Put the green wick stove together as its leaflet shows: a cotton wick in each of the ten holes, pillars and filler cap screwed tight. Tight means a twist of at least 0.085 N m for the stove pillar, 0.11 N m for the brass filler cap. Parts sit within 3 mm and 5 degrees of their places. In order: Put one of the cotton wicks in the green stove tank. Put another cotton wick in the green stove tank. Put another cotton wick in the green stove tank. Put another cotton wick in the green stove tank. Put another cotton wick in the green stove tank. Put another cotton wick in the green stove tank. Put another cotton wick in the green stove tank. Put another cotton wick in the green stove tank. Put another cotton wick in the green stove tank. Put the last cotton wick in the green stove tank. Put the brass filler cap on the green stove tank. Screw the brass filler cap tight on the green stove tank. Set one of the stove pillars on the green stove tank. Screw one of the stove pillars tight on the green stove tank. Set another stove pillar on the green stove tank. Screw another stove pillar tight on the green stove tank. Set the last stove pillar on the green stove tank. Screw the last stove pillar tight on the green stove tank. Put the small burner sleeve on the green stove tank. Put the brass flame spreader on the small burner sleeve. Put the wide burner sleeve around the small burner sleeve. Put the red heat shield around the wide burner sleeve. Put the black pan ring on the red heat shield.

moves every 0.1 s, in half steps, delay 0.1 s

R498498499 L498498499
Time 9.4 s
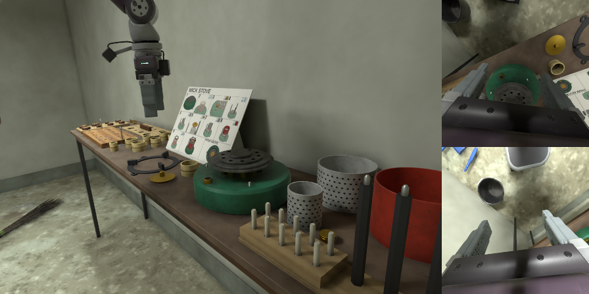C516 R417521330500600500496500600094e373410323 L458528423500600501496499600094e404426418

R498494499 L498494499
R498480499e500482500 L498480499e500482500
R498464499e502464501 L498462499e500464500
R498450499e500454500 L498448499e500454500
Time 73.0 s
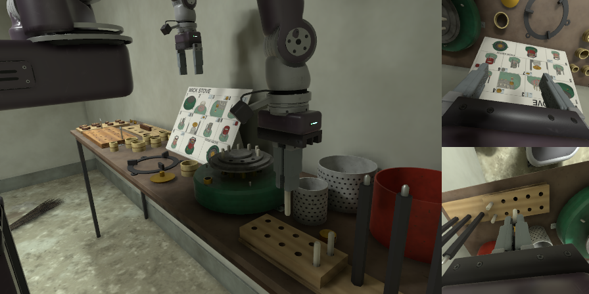C516 R525553363501600499440501580009e501430359 L473508501500600500440500580094e436406464

R457478603
R459478602
R457478603
R459478605501500502500
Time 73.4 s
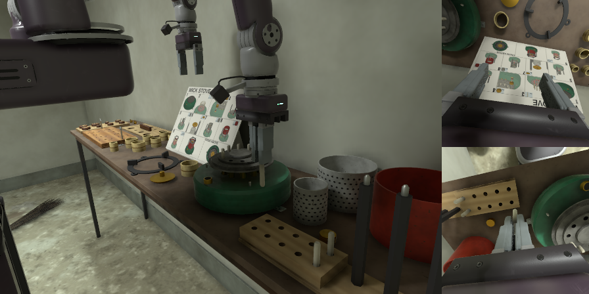C516 R517549385501600499440501580009e494427373 L473508502500600500440500580094e436406464

R459478605
R460478604
R461480598
R463482588
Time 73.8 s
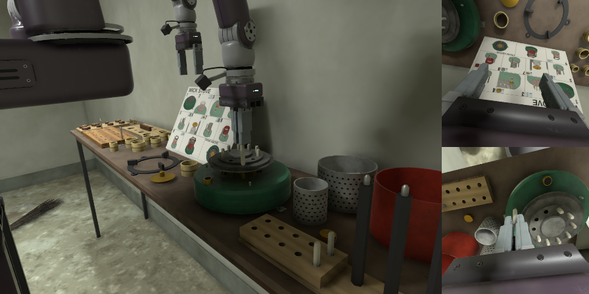C516 R509544406501600499440501580009e487425385 L473508502500600500440500580094e436406464

R473486565503500500500
R483490539
R491494517
hold
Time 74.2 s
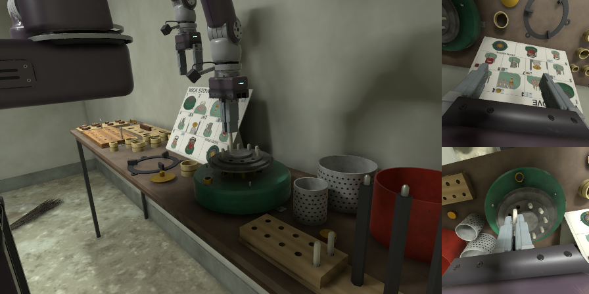C516 R504542421500600500440501580009e482425392 L473508502500600500440500580094e436406464

hold
hold
hold
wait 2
R500500497
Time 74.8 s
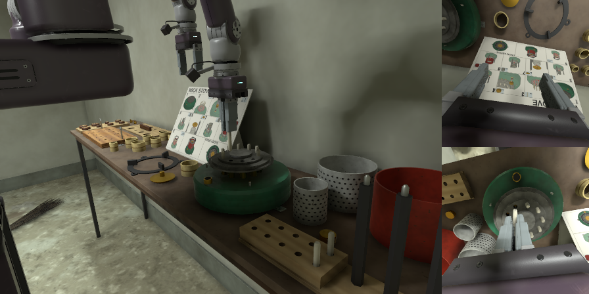C516 R503541422500600500440500580009e482425392 L473508502500600500440500580094e436406464

hold
hold
hold
R497516500
R497536500
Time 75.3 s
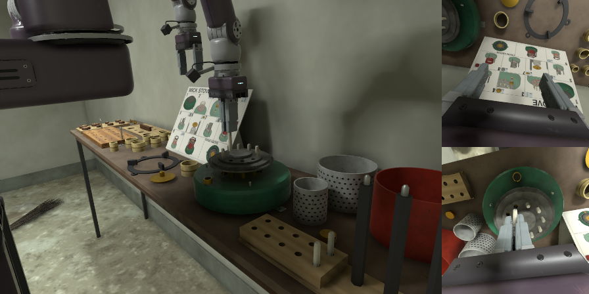C516 R504542422500600500440500580009e482426392 L473508502500600500440500580094e436406464

R499540498
R499532498
R499532498
R497540497
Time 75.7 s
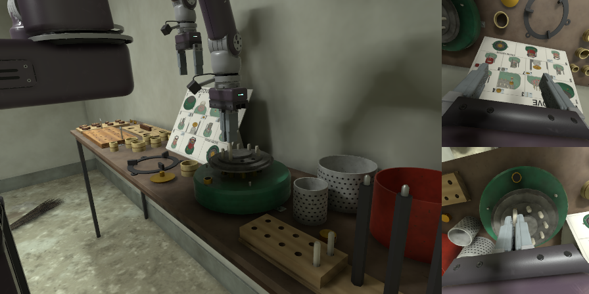C516 R504550422500600500440500580009e484432395 L473508502500600500440500580094e436406464

R500546497e508542509 Le501500502
R500544497
R500526497
hold
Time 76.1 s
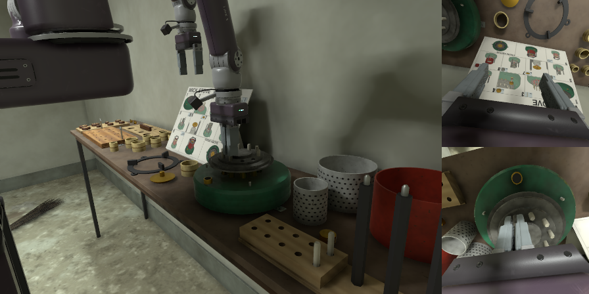C516 R504559422500600500440500580009e486439397 L473508502500600500440500580094e436405464

R497498497
hold
hold
hold
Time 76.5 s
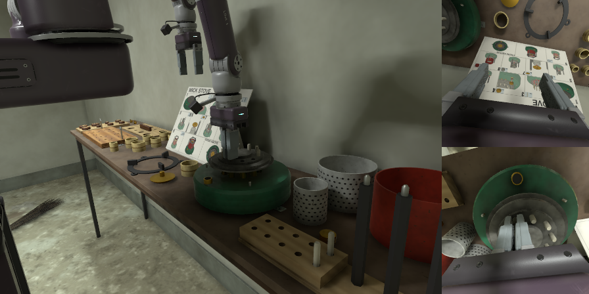C516 R503560422500600500440500580009e486439397 L473508502500600500440500580094e436405464

R499498498500500500510
R499498498500500500507
hold
hold
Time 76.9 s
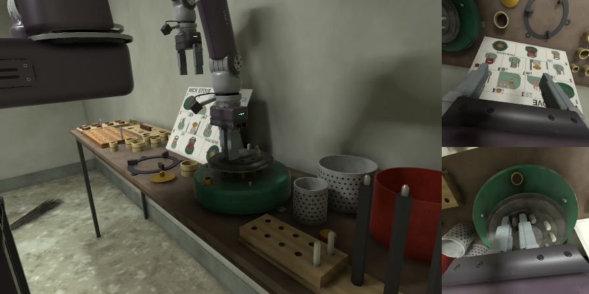C516 R503559422500600500440500580016e486439397 L473508502500600500440500580094e436405464

R502486496
R502462493500498500500
R511460476500490500500
R526482449500476500500
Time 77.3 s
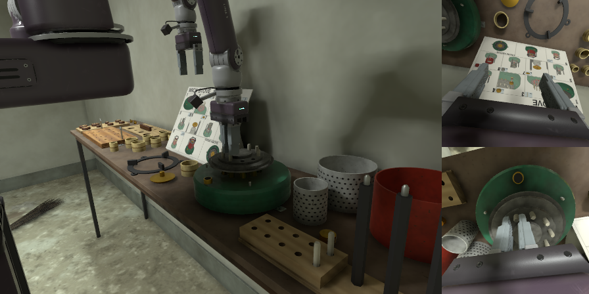C516 R505554420500600500437500578016e485434394 L473508502500600499440500580094e436405464

R539504428500468500503
R545512418500464500500
R547514414500462500500
R545516415499462498500
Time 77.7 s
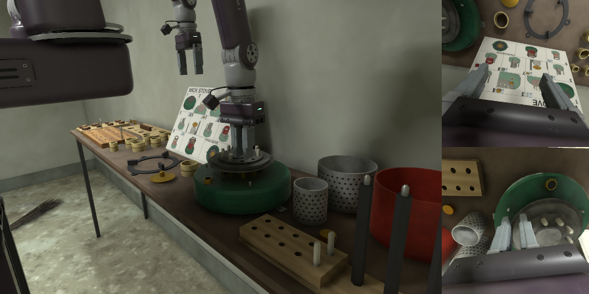C516 R512556406500600501422499563019e491434388 L473508502500600500440500580094e436405464

R543516417499462498500
R543514417499462498500
R545514415499462498503
R547516414499460498500
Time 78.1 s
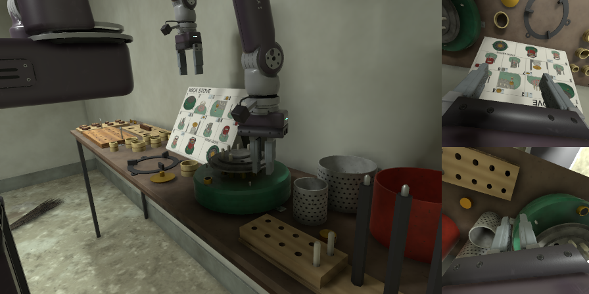C516 R521559389500600501408499539019e499436378 L473508502500600500440500580094e436405464

R547516414499460498500
R547514414499462498500
R546514417499462498500
R546516417499462498500
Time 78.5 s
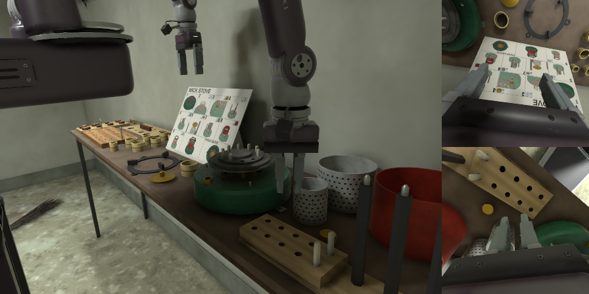C516 R531562371499600501401499512022e507439366 L474508502500600500440500580094e436405464

R543516419499464498500
R542514421499464498503
R536510433497470497500
R522506454497480497500
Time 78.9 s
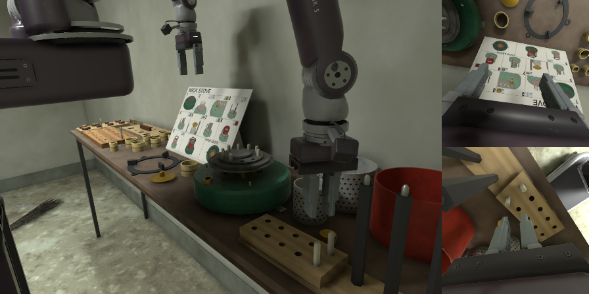C516 R541566354499600501401500484025e513445352 L474508501500600500440500580094e436405464

R511502476499488498500
hold
R500498497
hold
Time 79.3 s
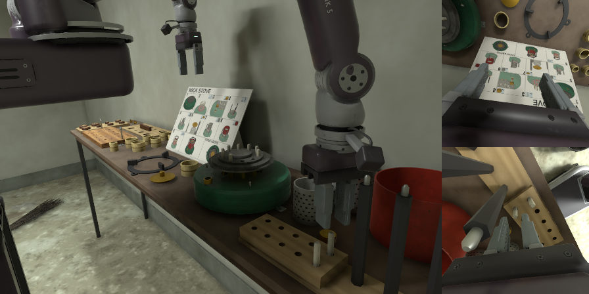C516 R543567351500600501402500479025e513446350 L474508501500600500440500580094e436405464

hold
R497514500
R497530500
R498536501
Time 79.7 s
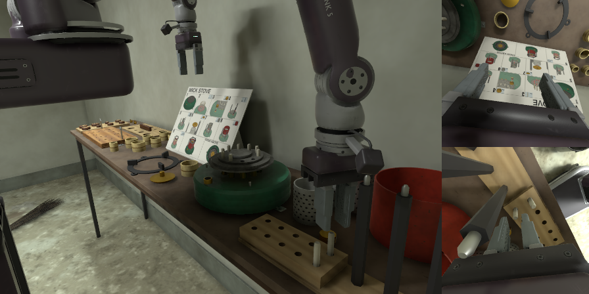C516 R542570351500600500402500479025e514449350 L473508501500600500440500580094e436405464

R500528500499500498500
R497516500
R497504500
hold
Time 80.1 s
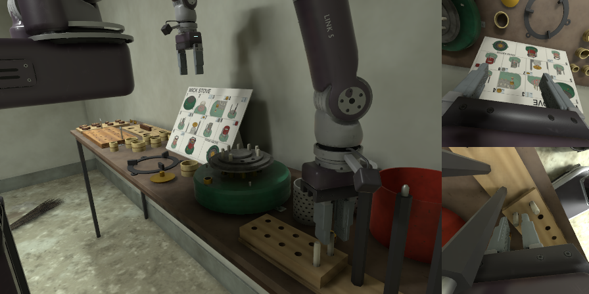C516 R543574351500600500402500479025e515452351 L474508501500600500440500580094e436405464

R497496500500500500475
hold
R500498500
hold
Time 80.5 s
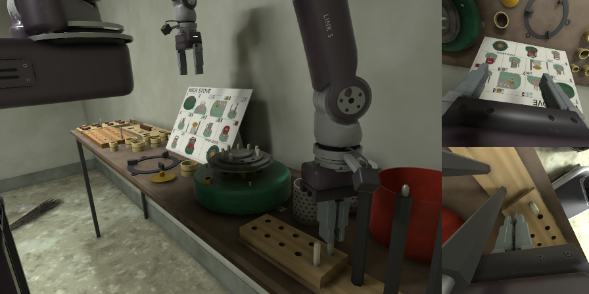C516 R542574351500600500402500479009e515452351 L474508501500600500440500580094e436405464

R500494500
R497468500e484478500
R497438503e478450502 Le501500502
R492414512
